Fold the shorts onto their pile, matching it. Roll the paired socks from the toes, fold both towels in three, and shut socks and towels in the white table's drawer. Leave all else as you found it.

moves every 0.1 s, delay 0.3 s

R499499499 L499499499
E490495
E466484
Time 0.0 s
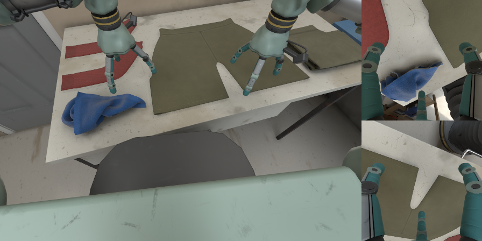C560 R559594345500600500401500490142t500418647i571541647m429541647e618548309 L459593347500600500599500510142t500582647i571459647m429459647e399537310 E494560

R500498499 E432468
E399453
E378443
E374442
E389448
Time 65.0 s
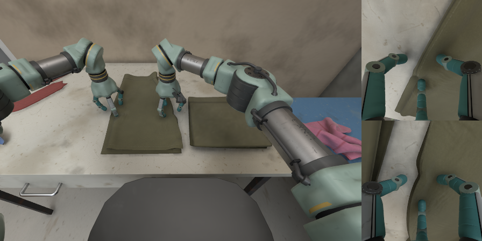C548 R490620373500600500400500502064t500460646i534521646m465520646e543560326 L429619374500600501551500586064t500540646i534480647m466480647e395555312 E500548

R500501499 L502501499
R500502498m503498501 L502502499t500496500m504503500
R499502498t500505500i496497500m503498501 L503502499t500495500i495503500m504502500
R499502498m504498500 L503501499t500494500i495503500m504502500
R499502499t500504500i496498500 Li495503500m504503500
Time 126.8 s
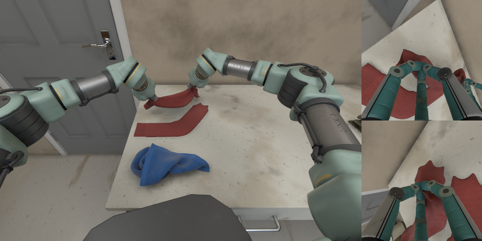C542 R518599421486573567514568428000t500494647i508501647m493501647e581552335 L468598395505577563506436577000t500504648i506497646m494496648e415554307 E485542

R499499457500500499500 L499498457493500500500e485496493
R500499457 L499498458493500501500
R499498458 L499498458493500501500
R499498460 L499498460493500501500
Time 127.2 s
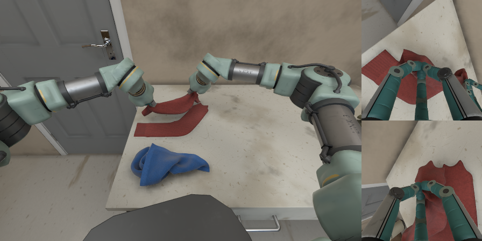C542 R518598409486573567514568428000t500494647i508501647m493501647e588551333 L468598383505581559506441581000t500504648i506497646m494496648e409551304 E485542

R499498462 L499499462493500500500
R500498466 L499499466494500500500
R499499469 L499499470495500500500
R499499474 L500498474496500500500
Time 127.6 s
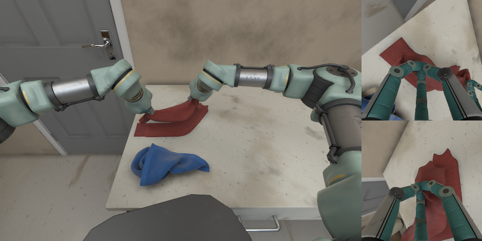C542 R518598396487573567514569429000t500494647i508501647m493501647e592550331 L468598370504585553507447585000t500504648i506497646m494496648e405549302 E485542

R499499479e501496499 L499498479496500500500
R500498486 L499498486
hold
L500499496
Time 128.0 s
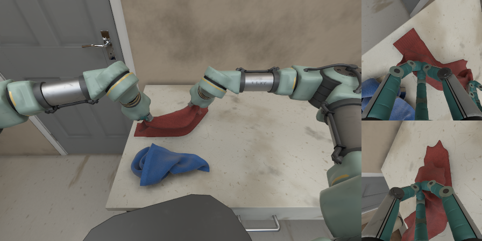C542 R518599387487573567514568429000t500494647i508501647m493501647e594549330 L468598361504587548507451587000t500504648i506497646m494496648e402548301 E485542

hold
hold
hold
hold
